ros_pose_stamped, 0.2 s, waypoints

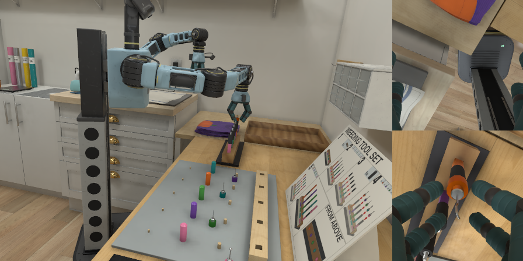R 550 -42 145, 0 0 -100, 100 -5 0, 26, tips 18 -21 131, 19 21 131, -19 20 131, -19 -20 131. L 393 225 299, 0 0 -100, 0 -100 0, 112, tips 19 66 131, 19 -66 131, -19 -66 131, -19 66 131. Base. Camera 66 -1250 466, 22 93 -29, 98 -21 6
right_pose: {position: {x: 0.5497, y: -0.0419, z: 0.1446}, orientation: {x: 0.724, y: 0.689, z: -0.001, w: 0.001}}
right_gripper: {position: 0.0256}
right_thumb: {thumb_x: 0.0183, thumb_y: -0.0209, thumb_z: 0.1311}
right_index: {index_x: 0.0186, index_y: 0.0209, index_z: 0.1313}
right_middle: {middle_x: -0.0186, middle_y: 0.0198, middle_z: 0.1308}
right_ring: {ring_x: -0.0186, ring_y: -0.0203, ring_z: 0.1311}
left_pose: {position: {x: 0.3933, y: 0.2251, z: 0.2988}, orientation: {x: 1.000, y: 0.000, z: -0.001, w: 0.001}}
left_gripper: {position: 0.1117}
left_thumb: {thumb_x: 0.0186, thumb_y: 0.0661, thumb_z: 0.1310}
left_index: {index_x: 0.0186, index_y: -0.0661, index_z: 0.1310}
left_middle: {middle_x: -0.0186, middle_y: -0.0661, middle_z: 0.1310}
left_ring: {ring_x: -0.0186, ring_y: 0.0661, ring_z: 0.1310}
base: {forward: 0.0000, left: 0.0000, turn_left: 0.000}

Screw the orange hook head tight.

right_pose: {position: {x: 0.5618, y: -0.0384, z: 0.1439}, orientation: {x: 0.449, y: 0.894, z: -0.001, w: 0.001}}
right_index: {index_x: 0.0186, index_y: 0.0211, index_z: 0.1305}
right_middle: {middle_x: -0.0186, middle_y: 0.0202, middle_z: 0.1309}
right_ring: {ring_x: -0.0186, ring_y: -0.0200, ring_z: 0.1306}
left_pose: {position: {x: 0.3932, y: 0.2252, z: 0.2987}, orientation: {x: 1.000, y: 0.000, z: -0.001, w: 0.001}}
base: {forward: -0.0001, left: 0.0001, turn_left: 0.000}
